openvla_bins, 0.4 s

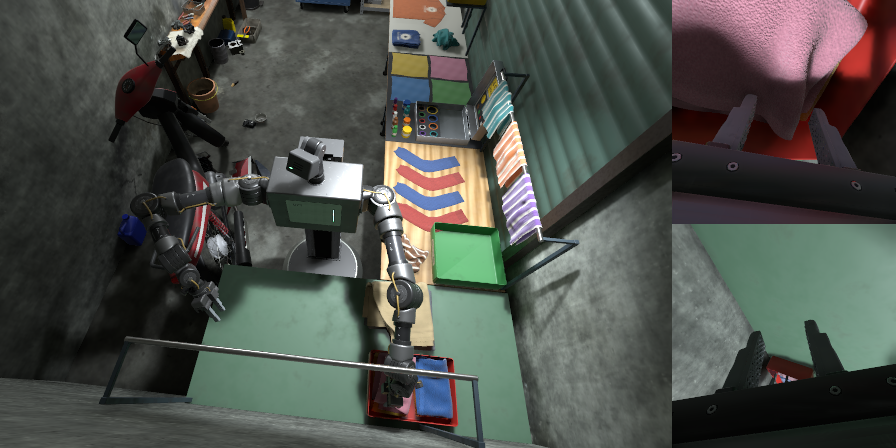R -459 351 1247, 37 80 47, 5 -52 85, 43. L 197 666 1236, -17 63 76, -7 76 -64, 56. Base. Camera 2278, 2 -48 -88

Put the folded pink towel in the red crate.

128 128 128 128 128 128 99 128 133 136 128 128 128 129 128 128 128
